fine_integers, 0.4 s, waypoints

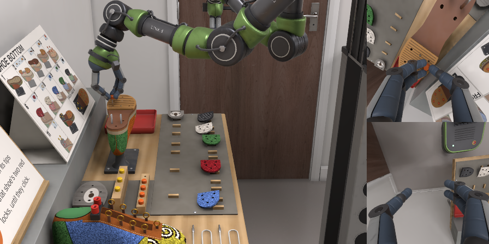R 304 -490 244, 0 0 -100, 3 100 0, 65, tips 0 -41 146, 12 40 146, -12 40 146. L 643 -48 193, -9 -9 -99, 87 49 -12, 3, tips 0 10 146, 12 -11 146, -12 -9 147. Base. Camera 424 1307 710, 0 -91 -41, -100 0 -1
30369,-48991,24410,499,31403,-43,6460,0,-4129,14571,1152,4050,14647,-1151,4033,14646,64257,-4822,19289,-15658,-26829,1891,301,0,1032,14561,1151,-1074,14610,-1152,-884,14652,0,0,0

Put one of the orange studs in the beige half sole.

30353,-48984,24372,500,31402,-42,6408,0,-4123,14576,1151,4044,14649,-1151,4067,14649,64220,-4856,18501,-15662,-26832,1900,0,0,656,14399,1152,-741,14471,-1152,-577,14548,-28,-8,0
